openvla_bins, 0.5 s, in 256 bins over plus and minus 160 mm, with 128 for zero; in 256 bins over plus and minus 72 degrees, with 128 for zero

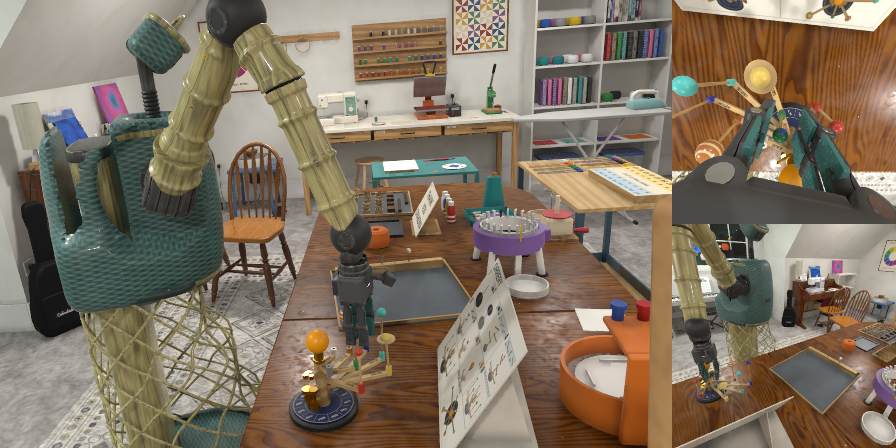R 54 239 1199, 10 94 32, -35 33 -88, 34. Base. Camera 1560, -8 -94 -32

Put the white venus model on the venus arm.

127 117 124 128 128 128 77 128 128 128
